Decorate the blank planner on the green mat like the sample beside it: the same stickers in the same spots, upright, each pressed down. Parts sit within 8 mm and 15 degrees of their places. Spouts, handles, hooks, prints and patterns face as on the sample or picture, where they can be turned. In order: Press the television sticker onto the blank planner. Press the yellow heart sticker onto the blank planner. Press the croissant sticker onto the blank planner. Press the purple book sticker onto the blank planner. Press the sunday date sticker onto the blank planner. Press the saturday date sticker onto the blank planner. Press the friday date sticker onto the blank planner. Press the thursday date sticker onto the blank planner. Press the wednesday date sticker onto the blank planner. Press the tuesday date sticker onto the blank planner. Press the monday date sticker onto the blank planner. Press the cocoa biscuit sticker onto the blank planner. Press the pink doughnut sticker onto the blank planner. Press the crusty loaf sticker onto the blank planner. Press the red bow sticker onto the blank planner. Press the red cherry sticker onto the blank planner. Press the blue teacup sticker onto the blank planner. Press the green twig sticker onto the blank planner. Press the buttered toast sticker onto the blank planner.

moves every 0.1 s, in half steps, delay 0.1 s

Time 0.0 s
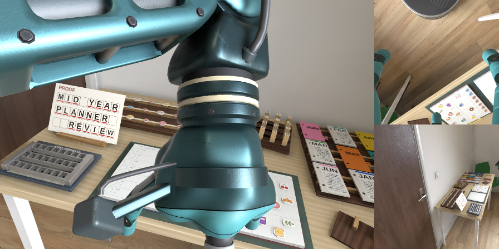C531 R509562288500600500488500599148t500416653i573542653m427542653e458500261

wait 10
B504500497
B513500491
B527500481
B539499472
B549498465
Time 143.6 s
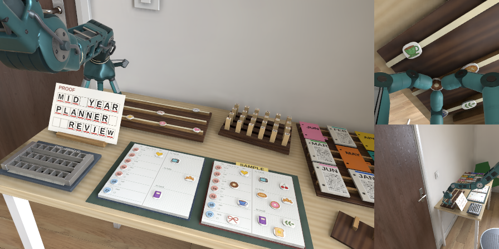C531 R437597436494600502529504404016t500484636i514508635m486508636e442529353

Rt500502498i497498498
Rt500503498m504498497
R500500500499500499500t500502499i498499499m503498498
R499494499499500493500
R501486499497500489500
R518476493497502492500
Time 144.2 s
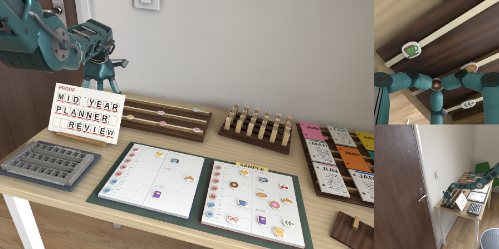C531 R437596436497600501529502404016t500484636i515508635m486508636e441529353

R540470486500504497500
R565478474500506500500
R582484468500508500500t500502498
R589492467500508500500i497498498
R590498466500508500500
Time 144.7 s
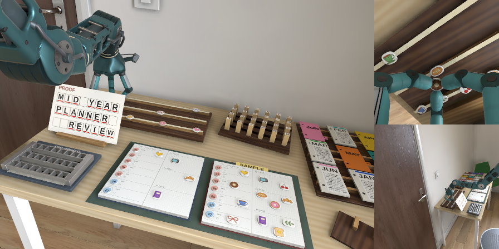C531 R453590430500600501524501403016t500484636i515508635m486508636e447534347

R592500464499510499500
R590500463499510499500
R589500456500508500500i498499499
R583502450500508500500
R573500437499510499500
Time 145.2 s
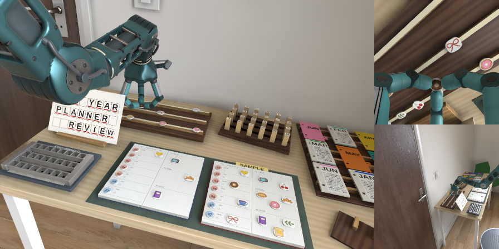C531 R478590419500600501516501401016t500484636i515508635m486508636e456537339

R558500425499510499500
R538502414500508500500
R519504407500508500500i497498498m504498497
R504510402500510500500t500503498i496498498
R492516402497510500500m505497497
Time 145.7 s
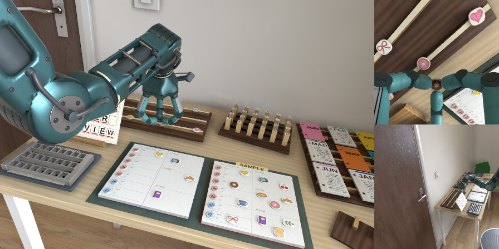C531 R489591393500600501506501400016t500484636i514508635m486508636e454546321

R485516404497508500500
R483514407499508499500
R481514417500508500500i496497497
R484512431499506501500
R488508452497504500500
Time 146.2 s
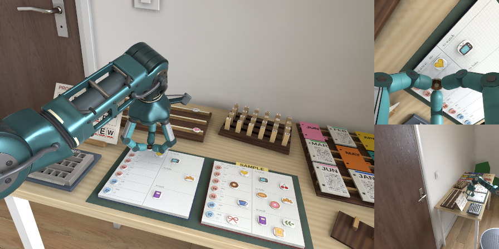C531 R485595371500600501499501400016t500484636i514508635m486508636e442550302

R493504473i497498498m504498497
R496502490500502500500t500502499i498499499m503498498
hold
hold
R500500500
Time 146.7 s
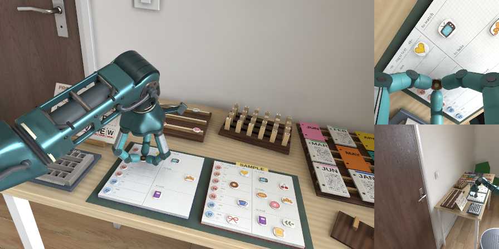C531 R483596366500600501497501400016t500484636i514508636m486508636e440551299

R500502500
R500512500499494501500i498498498
R501522501500492500500
R501522501500494500500
R500518500500496500500
R500510500
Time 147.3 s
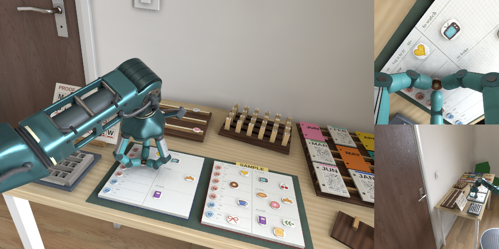C531 R483600366500600500502500400016t500484636i515508635m486508636e440551299

R500504500t500501499m502499498
Ri499500500m501499500
Rt500499500i501500500m499500500
Rt500498500i501501500m499501500
Rt500497500i502501500m498501500
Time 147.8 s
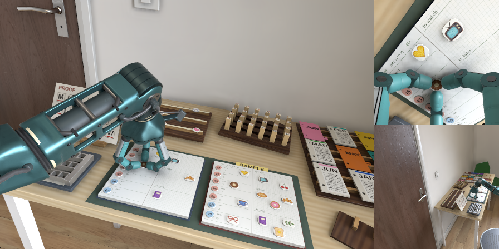C531 R483601366500600500502500400017t500483636i515509635m486508636e440551299

Rt500497500i503502500m497502500
Ri501501500
hold
hold
hold
R500494500t500505501i497498501m503498501
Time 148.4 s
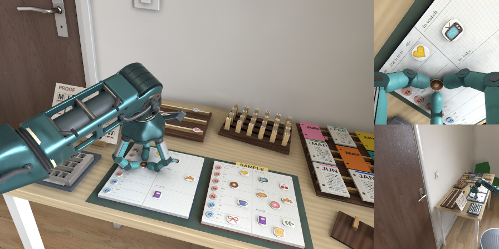C531 R483601366500600500502500400022t500480636i517510635m483510636e440551299

R500488500
R500490500t500505501i497498501m504498501
R499494499t500504500i496498500m504498500
Rt500504500i496498500m504497500
Rt500502499i497498498m504498498
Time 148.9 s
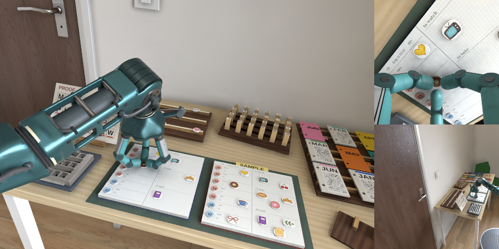C531 R483599366500600500502500400010t500487637i512507636m488507637e440551299

Rt500507495i490494493m510494493
R500502500t500501499i498499499m502499499
R500504500t500504498i495497497m505497497
R500508500t500498502i501501502m498501502
R500510500i501501502m498501502
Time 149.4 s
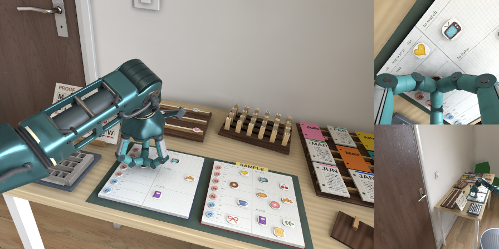C531 R483600366500600500502500400002t500490635i508505635m492505635e440551299

R500508500t500498502
hold
R500504500
Ri501501502m498501502
Rt500498502
Ri502501502
R500500500
R500496500t500498502i502501502m498501502
R500490500i502501502m498501502
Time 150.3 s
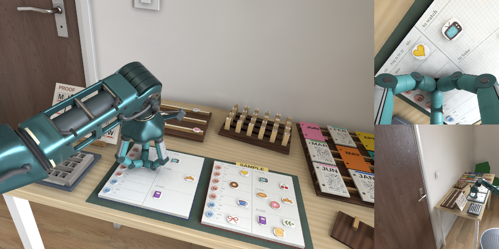C531 R483600366500600500502500400005t500489636i509505636m491505636e440551299

R501484504t500496500i503502500m497502500
R504478518500496500500t500492499i507504499m493504499
R507472538500494500500t500491499i508505499m492505499
R509474562500492500500
R512478579500490500500m497502500
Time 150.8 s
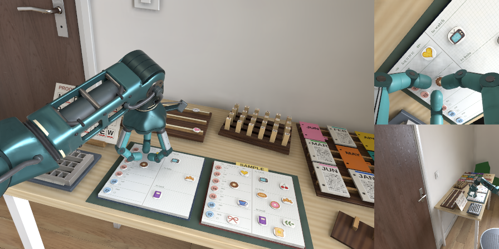C531 R484595372500600500505500400022t500480636i517510636m483510636e445550306

R515480588500490500500
R515484590500490500500
R513490589500490500500
R513498586500488500500
R513504578501490499500
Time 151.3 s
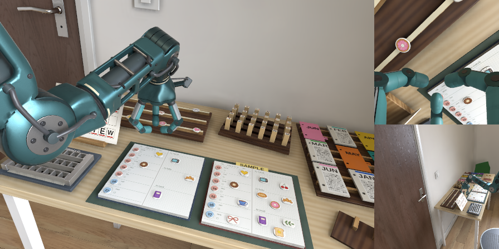C531 R488591396500600499515499401027t500478636i519511637m482511636e457543326

R510508564503492500500
R507506544
R504502524501498499500
R501502510501498499500
R500500503
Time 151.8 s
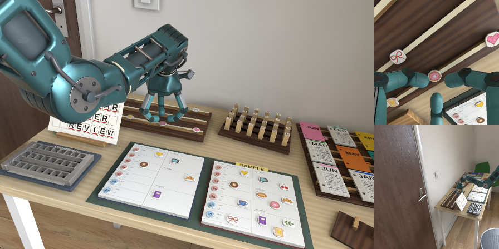C531 R490592409500600500521500402027t500478636i519511637m481511636e460539335

R500500500
hold
R500504500500500503500
R500516500501500507500
R501528499503500511500
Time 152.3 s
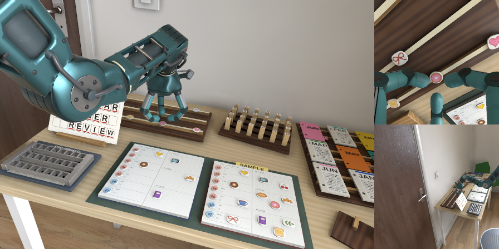C531 R490593409499600500521501402027t500478636i519511637m481511636e461538335

R501524499503500508500
R500512500
hold
hold
Rt500503500i498499501m502499500
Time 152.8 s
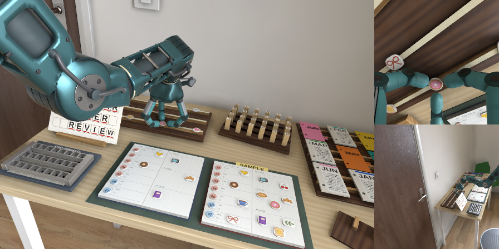C531 R490597409494600502521503402026t500478636i519511636m481511636e462538335

Rt500505500i496498501m504498500
Rt500505500m504498500
Rt500504500i496498501m504497500
Rt500500499i499500499m501499499
Rt500503498i496498498m504497497
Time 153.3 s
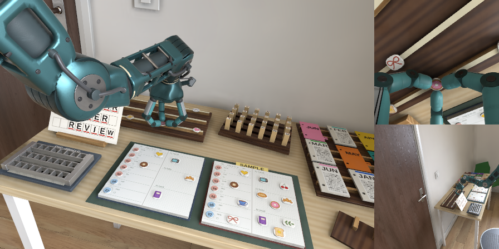C531 R490597409494600502521503402017t500483637i515508636m485508637e462538335

Rt500504497i494497496m506496495
R500502500m506497496
hold
hold
R499494501497500494500
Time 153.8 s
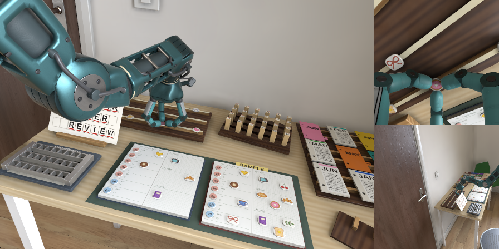C531 R490597409494600502521503402017t500483636i514508635m486508636e462538335

R499486499497500489500
R503476480499500490500
R508472458499498496500
R517476435
R521486416499496501500
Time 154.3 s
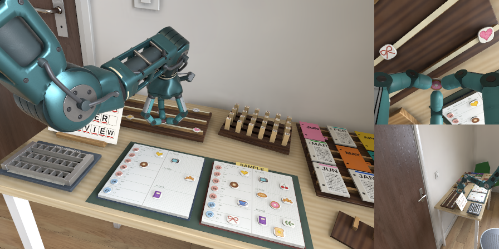C531 R492591401501600500522500402017t500483636i514508636m486508636e459542328

R521494408499494501500
R521500408
R521510408500496500500
R522516407500494500500
R522516407
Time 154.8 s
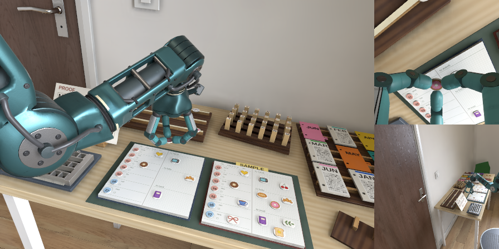C531 R498592375500600501527501404017t500483636i514508636m486508636e455547313

R522516409497496500500
R519514418497496500500
R517512432500496500500
R511508455
R506504475
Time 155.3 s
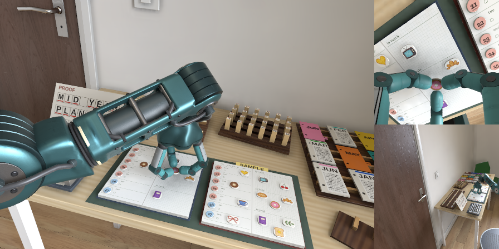C531 R503596354500600501530501405017t500483636i514508636m486508636e451549304

R503500489497500500500
hold
hold
hold
R500512500500490500500
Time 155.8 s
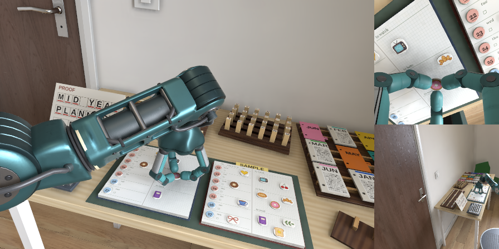C531 R503596353500600500531500405017t500483636i514508636m486508636e451549304

R501524501500482500500
R500522503500486500500
R499516501500492500500
R500510500500496500500
Rt500504498i496498498m504497498
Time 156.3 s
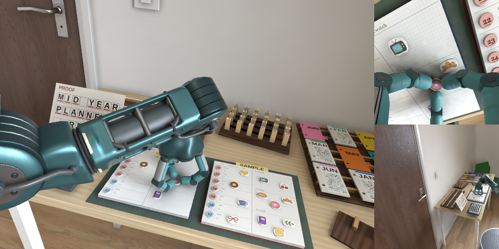C531 R503601354500600500540500408017t500483636i514508636m486508636e453549305

R500502500t500501499i499499499m502499499
Rt500499500i501500500m499500500
Rt500498500i501501500m499501500
Rt500497500i502501500m498501500
Rt500497500i503502500m497502500
Rt500497500
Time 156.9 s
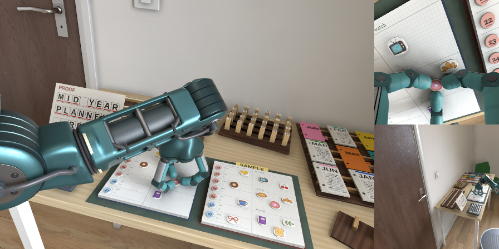C531 R503601354500600500540500408020t500481636i515509636m485509636e453549305

Rt500498501m497502501
Rt500498501m499501500
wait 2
R500494500t500505501i496498501m504498501
R500488500i492495501m508495501
R500490500t500505500i496498501m504498501
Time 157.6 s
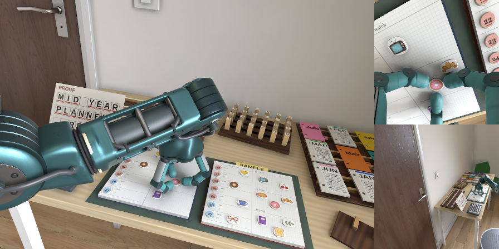C531 R503599354500600500540500408017t500483637i515508637m485508637e453549305

R500494500t500505500i495497500m505497500
hold
R500500500t500502499i499500499m501500499
Rt500504497i493496495m507496495
Rt500502500i499500500m501499500
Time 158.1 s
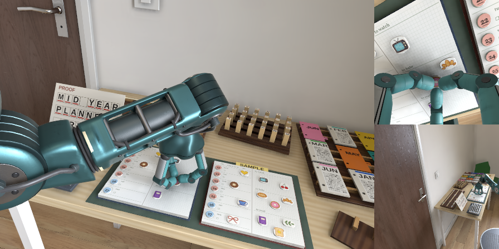C531 R503599353500600500540500408008t500487636i510506636m490506636e453549305

R500504500t500502499i496498498m504498498
R500508500t500505497i493496495m507496495
R500510500t500500501i502501501m498501501
R499508499
R499504499t500498502
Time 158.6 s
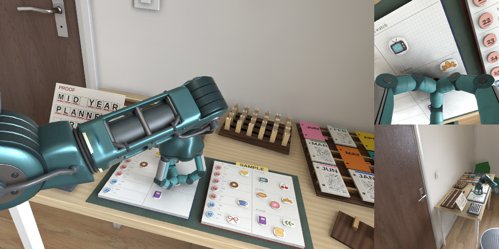C531 R503600353500600500540500408001t500491635i507504635m492504635e453549305

hold
R500504500i501501502m498501502
Rt500498502
hold
R500500500t500497502
R500496500i502501502m498501502
R500492500
